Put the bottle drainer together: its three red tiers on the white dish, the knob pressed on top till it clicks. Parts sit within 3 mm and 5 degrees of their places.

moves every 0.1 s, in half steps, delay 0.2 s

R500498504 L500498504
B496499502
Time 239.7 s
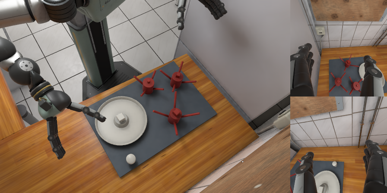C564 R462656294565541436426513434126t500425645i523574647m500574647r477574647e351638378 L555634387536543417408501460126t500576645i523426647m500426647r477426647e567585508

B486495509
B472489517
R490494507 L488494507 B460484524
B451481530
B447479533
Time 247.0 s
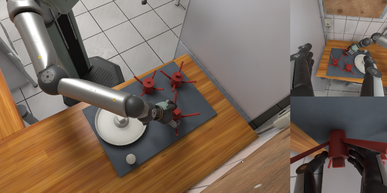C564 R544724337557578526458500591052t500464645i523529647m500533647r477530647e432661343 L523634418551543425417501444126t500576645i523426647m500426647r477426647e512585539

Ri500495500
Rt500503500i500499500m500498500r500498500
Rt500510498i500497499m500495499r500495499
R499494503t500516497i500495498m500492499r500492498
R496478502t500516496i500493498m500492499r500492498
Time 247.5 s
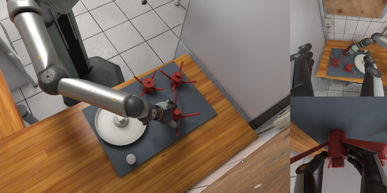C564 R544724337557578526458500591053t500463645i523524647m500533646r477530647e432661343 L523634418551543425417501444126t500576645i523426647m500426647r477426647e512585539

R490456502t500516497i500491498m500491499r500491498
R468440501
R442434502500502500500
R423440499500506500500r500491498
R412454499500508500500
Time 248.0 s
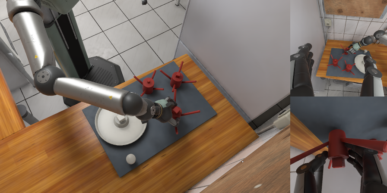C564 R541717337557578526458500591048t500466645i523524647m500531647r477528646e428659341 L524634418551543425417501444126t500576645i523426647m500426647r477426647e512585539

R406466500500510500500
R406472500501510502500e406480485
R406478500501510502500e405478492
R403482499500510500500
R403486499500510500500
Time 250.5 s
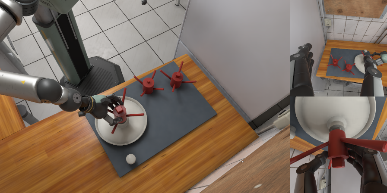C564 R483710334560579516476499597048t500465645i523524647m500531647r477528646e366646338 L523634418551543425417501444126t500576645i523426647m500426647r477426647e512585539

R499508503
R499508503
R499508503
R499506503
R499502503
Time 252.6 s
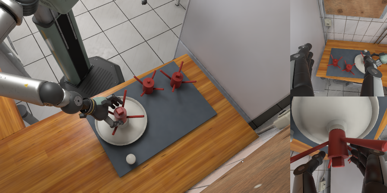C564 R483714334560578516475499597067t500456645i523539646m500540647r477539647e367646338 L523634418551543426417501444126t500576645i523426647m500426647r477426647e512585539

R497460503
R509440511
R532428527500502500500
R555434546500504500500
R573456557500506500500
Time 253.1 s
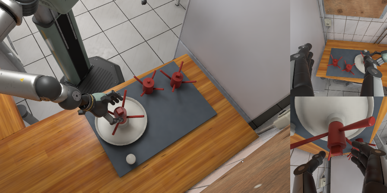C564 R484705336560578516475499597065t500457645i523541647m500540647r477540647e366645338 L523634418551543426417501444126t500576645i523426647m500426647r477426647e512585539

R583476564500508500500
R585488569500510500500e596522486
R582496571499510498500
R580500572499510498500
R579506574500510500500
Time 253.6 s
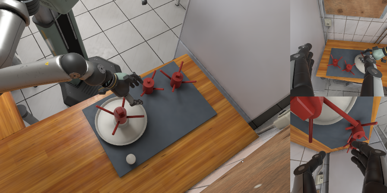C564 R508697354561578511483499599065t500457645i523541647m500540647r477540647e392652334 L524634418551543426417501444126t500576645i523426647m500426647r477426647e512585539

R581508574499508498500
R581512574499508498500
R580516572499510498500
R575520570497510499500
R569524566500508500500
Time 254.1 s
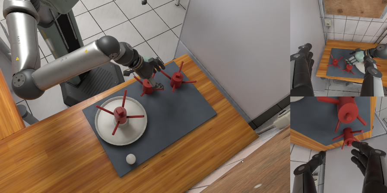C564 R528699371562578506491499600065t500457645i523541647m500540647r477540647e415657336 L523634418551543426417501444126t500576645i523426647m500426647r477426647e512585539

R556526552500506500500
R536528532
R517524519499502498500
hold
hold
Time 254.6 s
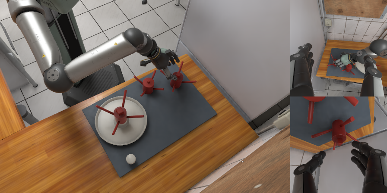C564 R544707385562578502497500600065t500457645i523541647m500540647r477540647e436663345 L524634418551543425417501444126t500576645i523426647m500426647r477426647e512585539

hold
hold
R505514502
R512532501
R514544502
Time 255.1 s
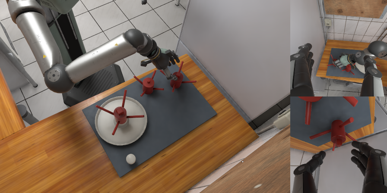C564 R544708385563578502497500600065t500457645i523541647m500540647r477540647e436663345 L523634418551543425417501444126t500576645i523426647m500426647r477426647e512585539

R516546502t500502500i500498500m500498500r500498500
R514546502t500505500i500495500m500495500r500495500e506516508
R510540502
R505530502t500505500i500495500m500495500r500495500
R503522501t500505500i500495500m500495500r500495500
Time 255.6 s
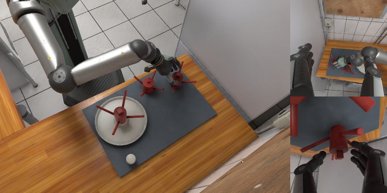C564 R548720385563578502497500600061t500459645i523538647m500538647r477538647e438668347 L524634418551543425417501444126t500576645i523426647m500426647r477426647e512585539

R501510502t500505500i500495500m500495500r500495500
Rt500505500i500495500m500495500r500495500
Rt500505500i500495500m500499500r500495500
Rt500500499i500495500r500495500
Ri500495500r500495500
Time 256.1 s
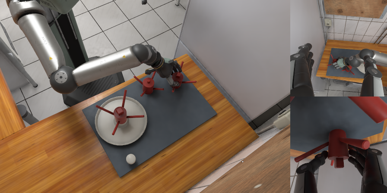C564 R549725385563578502497500600051t500464645i523532647m500533647r477531647e438670348 L523634418551543425417501444126t500576645i523426647m500426647r477426647e512585539

Ri500495500r500499500
Ri500495500r500501500
Ri500495500
Ri500499500r500499500
Rt500506499i500498499m500497499r500496499
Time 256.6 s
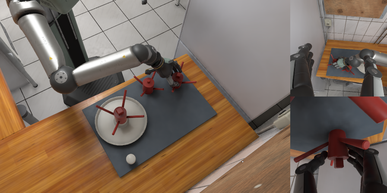C564 R549725385563578502497500600052t500463645i523526647m500533647r477529647e437670348 L524634418551543425417501444126t500576645i523426647m500426647r477426647e512585539

R498494501t500513498i500495498m500494498r500493498
R498470501t500517497i500492498m500492498r500491498
R498442501t500515497
R494414501500502500500t500515497i500492498m500492499
R489396496500504500500m500491499
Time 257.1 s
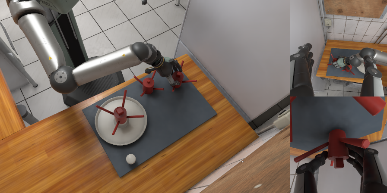C564 R549720385563578502497500600049t500465644i523525646m500532646r477527646e438669348 L524634418551543425417501444126t500576645i523426647m500426647r477426647e512585539

R483390490500510500500i500492498e512440493
R473392483500516500500t500515497r500492498e507418490
R462400473500520500500e487402481
R449410464501522502500e473396479 Le504502498
R435426457501522502500e455408478
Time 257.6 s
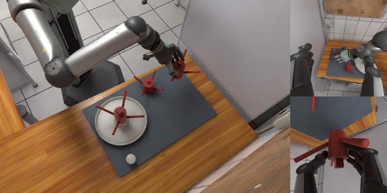C564 R543691381563577495508500600048t500465645i523524646m500531646r477527646e438648344 L524634418551543425417501444126t500576645i523426647m500426647r477426647e512584539

R425440448500524500500e441416480
R419454442500524500500e428424481
R414470440501522502500e421440485
R413480438501522502500e418450488
R413490438501524502500e417460491
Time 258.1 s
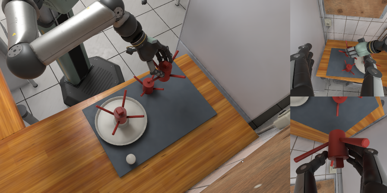C564 R523676365560578481530500595048t500465645i523524646m500531646r477527646e420626338 L523634418551543425417501444126t500576645i523426647m500426647r477426647e512585539

R413496438501524502500e416470493
R412504438498522501500e416480498
R412512438498522501500e419494499
R415518441501522502500e427514497
R423530444501520502500e432534495
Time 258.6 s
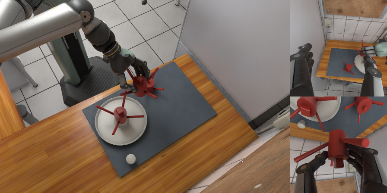C564 R499677347554578469550500587048t500465645i523524646m500531646r477527646e395620337 L523634418551543425417501444126t500576645i523426647m500426647r477426647e512585539

R433538453498514501500e439544496
R453540468
R476538485500502500500
R489524496
hold
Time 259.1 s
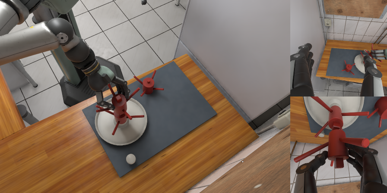C564 R484687335550578464559499581048t500465645i523524646m500531646r477527646e380630336 L523634418551543425417501444126t500576645i523426647m500426647r477426647e512585539

hold
hold
hold
R500500504501498502500
R501504508501496502500
R501508508
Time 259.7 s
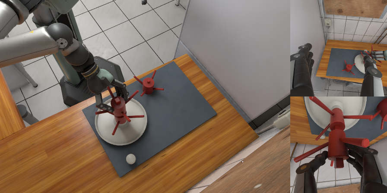C564 R484688335550579464559500581048t500465645i523524646m500531646r477527646e379631336 L523634418551543425417501444126t500576645i523426647m500426647r477426647e512585539

R500508504
R499508503
R499508503
R499508503
R499508503
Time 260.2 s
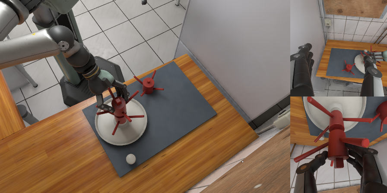C564 R484691336550579465558500582048t500465645i523524646m500531646r477527646e379631336 L523634418551543426417501444126t500576645i523426647m500426647r477426647e512585539

R497508503
R498506505
R500506504
R499508503
R499508503
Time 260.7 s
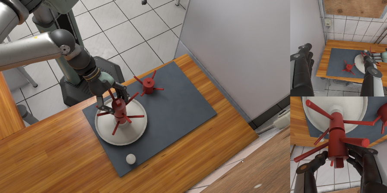C564 R484694336550579465558500582048t500465645i523524646m500531646r477527646e379632336 L523634418551543426417501444126t500576645i523426647m500426647r477426647e512585539

R499508503
R499504503
hold
hold
Rt500513497i500493498m500493499r500494499
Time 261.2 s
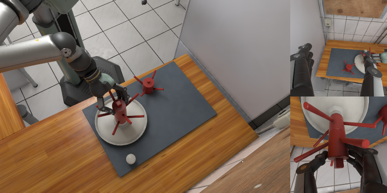C564 R484696336550579465558500582048t500465645i523524646m500531646r477527646e379633335 L523634418551543425417501444126t500576645i523426647m500426647r477426647e512585539

R499498503t500506499i500497499m500497499r500497499
Rt500499500i500501500m500501500r500501500
hold
Rt500499500i500501500m500501500r500501500
Ri500501500m500501500r500501500
Rt500498500i500503500m500503500r500502500
Rt500494500i500508500m500506500r500508500
Rt500490500i500513500m500508500r500512500
Rt500493500i500512500m500505500r500510500
Rt500497500m500503500
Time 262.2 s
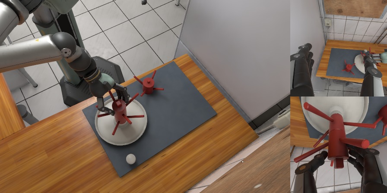C564 R484696336550579465558500582055t500462645i523528647m500535646r477531646e379633335 L523634418551543426417501444126t500576645i523426647m500426647r477426647e512585539

R498488505t500501500
R495470509i500502500
R495450518
R501434537500496500500
R513436555499490498500e525460502
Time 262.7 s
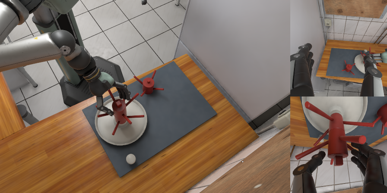C564 R484693336550579465558500582066t500457645i523540647m500540646r477540646e379633336 L523634418551543426417501444126t500576645i523426647m500426647r477426647e512585539

R529464570498480496500e527466501
R538494577498472496500
R543516577498466496500
R545528572498464495500
R543536568499466494500
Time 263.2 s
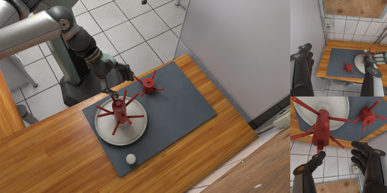C564 R489683351556578472546499589065t500457645i523540647m500540646r477540646e385625336 L523634418551543425417501444126t500576645i523426647m500426647r477426647e512585539

R542540565499466494500
R542546560498466495500e529512496
R541554554498466496500
R536556543498470496500
R528554529500476496500
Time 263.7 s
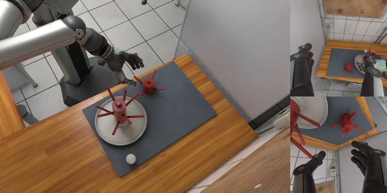C564 R503695371566575493511500599065t500457645i523540647m500540646r477540646e396628335 L523634418551543426417501444126t500576645i523426647m500426647r477426647e512585539

R515546515501484497500
R506532504
R501516502499498498500
hold
hold
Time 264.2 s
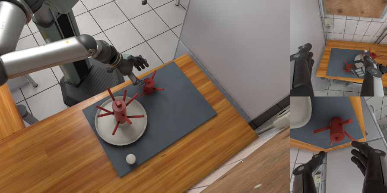C564 R508707377568573503495500600065t500457645i523540647m500540646r477540646e399634334 L523634418551543426417501444126t500576645i523426647m500426647r477426647e512585539

hold
R505514502
R511530500
R515542500
R515546500t500502500i500498500m500498500r500498500e529512500
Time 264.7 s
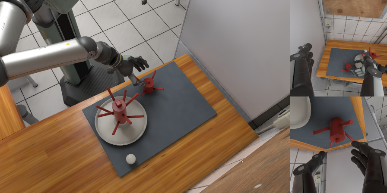C564 R509709377568573503495500600065t500457645i523540647m500540646r477540646e399635334 L523634418551543425417501444126t500576645i523426647m500426647r477426647e512585539

R513546501t500505500i500495500m500495500r500495500
R512542501
R505534502t500505500i500495500m500495500r500495500
R501522502t500505500i500495500m500495500r500495500
R501510502t500505500i500495500m500495500r500495500
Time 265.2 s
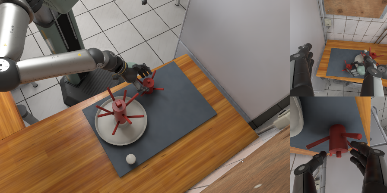C564 R513721376568573503495500600059t500460645i523537647m500537646r477537646e405639334 L523634418551543426417501444126t500576645i523426647m500426647r477426647e512584539

Rt500505500i500495500m500495500r500495500
Rt500505500i500495500m500495500r500495500
Rt500499500i500495500m500501500r500495500
Rt500499500i500495500r500495500
Ri500495500r500501500
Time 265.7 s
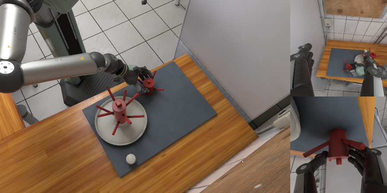C564 R514724376568573503495500600050t500465645i523530647m500532647r477531646e406640334 L523634418551543425417501444126t500576645i523426647m500426647r477426647e512584539

Ri500495500r500501500
Ri500495500
Rt500501500i500499500m500499500r500499500
Rt500507499i500498499m500496499r500496499
R499494503t500514497i500495498m500493499r500493498
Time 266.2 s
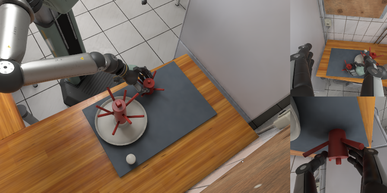C564 R514724376568573503495500600053t500463645i523525647m500533647r477530647e406640334 L523634418551543425417501444126t500576645i523426647m500426647r477426647e512584539

R499474503t500517496i500493497m500492498r500492498
R499450503t500515497i500493498m500493499
R498426501t500515497i500491498m500490498r500493499
R496406500i500490498r500496500e484454503
R493398494500496500500m500489498
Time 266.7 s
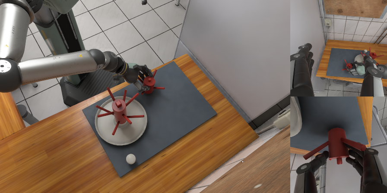C564 R514719376568573503495500600048t500467644i523524646m500532646r477525645e405638334 L524634418551543426417501444126t500576645i523426647m500426647r477426647e512584539

R491398491501492502500
R488400483501490502500
R483402477500488500500
R475406467498488501500
R469412459498490501500e452484506
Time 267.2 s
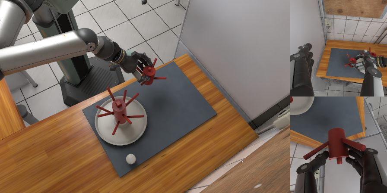C564 R512693374568573507490500600047t500467644i523524646m500532647r477525646e397629334 L523634418551543425417501444126t500576645i523426647m500426647r477426647e512585539

R463422451500490500500
R457430442500488500500
R449444435500488500500
R447456429500488500500
R443470427498490501500
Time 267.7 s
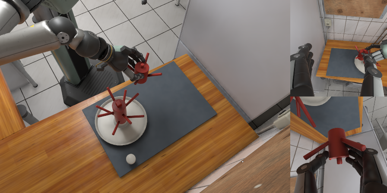C564 R503670361566573514479500598047t500467644i523524646m500532647r477525646e382627336 L523634418551543425417501444126t500576645i523426647m500426647r477426647e512585539

R443482425498492501500
R447496429
R453512438501498502500
R467524460
R483530481498500501500
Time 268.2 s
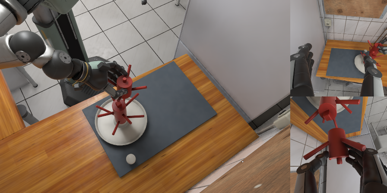C564 R488663340565573520471500596047t500467644i523524646m500532647r477525646e371634338 L523634418551543425417501444126t500576645i523426647m500426647r477426647e512585539

R494518496
R497504503
hold
hold
hold
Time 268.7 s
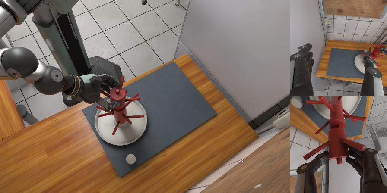C564 R483669334564574520471500596047t500467644i523524646m500532647r477525646e367637338 L523634418551543426417501444126t500576645i523426647m500426647r477426647e512585539

R498498501503500497500
R496500502508498492500
R495502502509498491500
R494502501509498491500
R497504503
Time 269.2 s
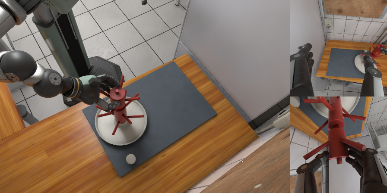C564 R483670334567571523470497595047t500467644i523524646m500532647r477525646e366639339 L523634418551543426417501444126t500576645i523426647m500426647r477426647e512585539

R499508503
R500508504
R499508503
R499508503
R499508503
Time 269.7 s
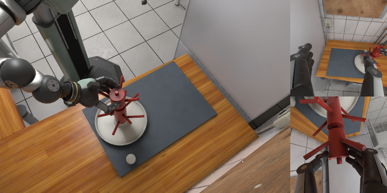C564 R483672334569568526469495595047t500467644i523524646m500532647r477525646e364641339 L523634418551543426417501444126t500576645i523426647m500426647r477426647e512585539

R497508503
R498508505
R500508504
R499508503
R499508503
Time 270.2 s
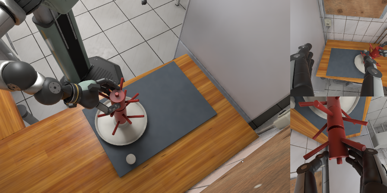C564 R483675334569568526469495595047t500467644i523524646m500532647r477525646e363642340 L523634418551543426417501444126t500576645i523426647m500426647r477426647e512585539

R499506503
R497502503
hold
hold
hold
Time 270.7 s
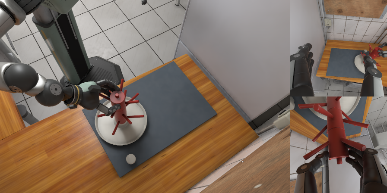C564 R482677334569568526469495595047t500467644i523524646m500532647r477525646e363642340 L523634418551543425417501444126t500576645i523426647m500426647r477426647e512585539

R499498503t500507499i500495499m500494499r500498500
Rt500501500i500499500m500500501r500500501
Rt500499500i500501500m500501500r500501500
hold
Rt500499500i500501500m500501500r500502500
Rt500499500i500501500m500501500r500503500
Rt500495500i500506500m500505500r500507500
Rt500491500i500514499m500508499r500516500
Ri500518499m500508499r500519500
Rt500495500i500511500m500505500r500516500
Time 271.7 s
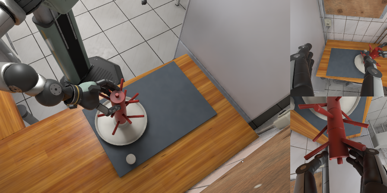C564 R482677334569568526469495595055t500463645i523528647m500536647r477528646e363642340 L523634418551543425417501444126t500576645i523426647m500426647r477426647e512585539

Rt500499500m500501500r500505500
R499496503m500499500r500498500
Ri500499500
R496490502
R488470499
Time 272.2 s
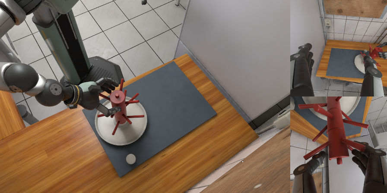C564 R482677334569568526469495595066t500458645i523541647m500541646r477542646e363642340 L523634418551543425417501444126t500576645i523426647m500426647r477426647e512585539

R474454490
R452452471
R439466451502500499500
R447498429504498498500
R465532417504496500500t500503500i500497500m500497500r500497500
